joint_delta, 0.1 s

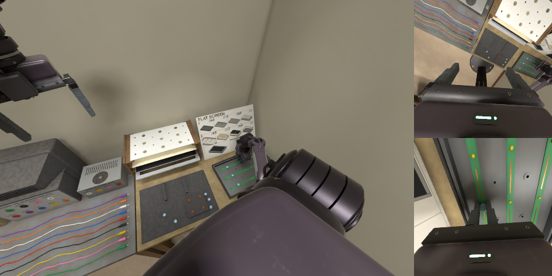R joints 4 19 50 63 -42 -77 -78, 340 -575 22, 0 0 -100, -93 38 0, 15. L joints 148 -5 -134 68 -77 71 147, 512 23 604, 0 0 -100, 0 -100 0, 110. Torso joints 922. Base. Head -43 47. Camera 114 -58 806, 50 -46 -73, -68 -73 0

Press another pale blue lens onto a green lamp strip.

R497506489486509516498485 B500500500 E500500
